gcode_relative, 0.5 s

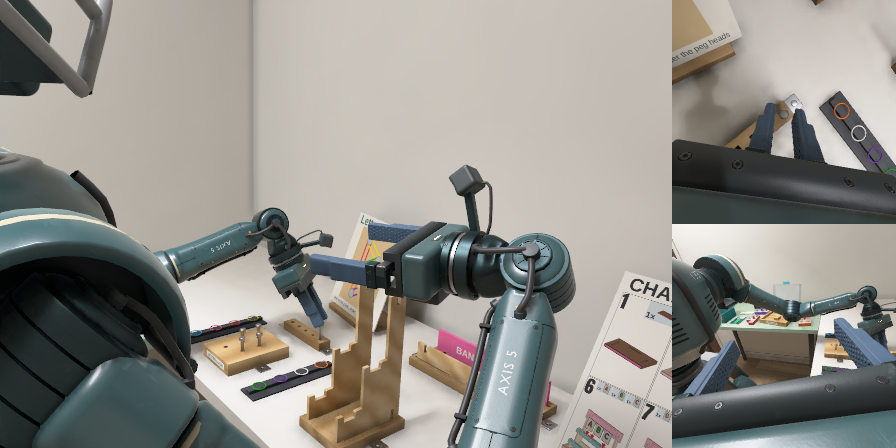R 391 -98 340, -32 95 -7, 94 32 9, 110. L 617 269 63, 32 -38 -87, -76 -65 1, 20. Base. Camera -9 -586 530, 59 77 -25, 80 -60 3

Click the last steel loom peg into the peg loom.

T2 G91 G1 X0.2 Y0.0 Z-8.8 A0.2 B-0.1 C0.0 S20.5
